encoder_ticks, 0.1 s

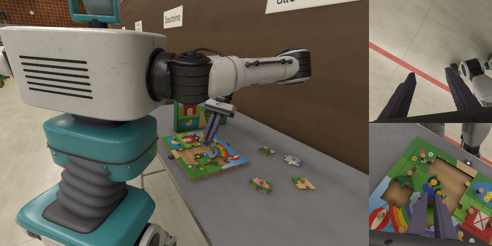R joints 98 51 -115 95 -61 84 -121, 369 -245 84, -43 19 -88, 38 92 1, 12. L joints 96 87 -96 132 90 -89 -142, 313 354 129, 0 0 -100, -12 -99 0, 58. Torso joints 326. Base. Camera -330 -347 458, 88 27 -40, 31 -95 4
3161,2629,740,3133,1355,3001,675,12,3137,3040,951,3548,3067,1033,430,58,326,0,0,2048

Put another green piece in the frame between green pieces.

3146,2536,758,3128,1318,3045,571,0,3137,3040,951,3548,3067,1033,430,58,326,0,0,2048
